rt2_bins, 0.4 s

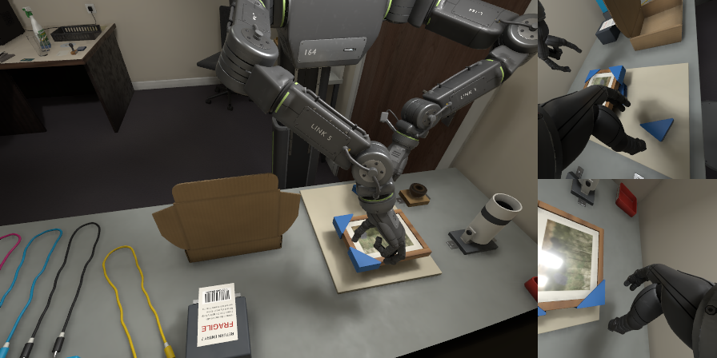R 610 -50 153, 2 -29 -96, 65 73 -21, 61, tips 13 2 105, 20 76 106, 5 76 106, -8 34 56, -18 33 50. L 375 95 121, -22 6 -97, -67 72 20, 60, tips 13 -3 104, 20 -76 105, 5 -76 105, -8 -33 56, -18 -33 50. Base. Camera 879 -330 650, -72 14 -68, 19 98 0

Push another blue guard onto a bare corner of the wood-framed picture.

0 128 128 128 128 128 128 61 128 128 128 128 128 128 128 128 128 128 128 128 128 128 128 121 128 120 135 112 208 63 128 128 128 128 128 128 128 128 128 128 128 128 128 128 128 128 128 128
